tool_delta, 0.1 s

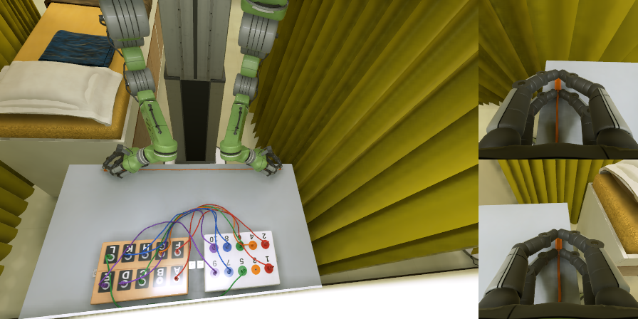R -368 822 430, -86 51 -8, -9 0 100, 0, tips 18 -6 146, 18 6 146, -18 9 147, -18 -8 147. L 296 820 494, 86 50 8, 10 0 -100, 0, tips 18 6 146, 18 -6 146, -18 -9 146, -18 8 147. Base. Camera 851, 14 84 53, 99 -16 0

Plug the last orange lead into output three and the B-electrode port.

R511499492500500500500t500510496i500486494m500485494r500515493 L511499491500500500500t500492496i500512494m500514493r500485493 B500500500
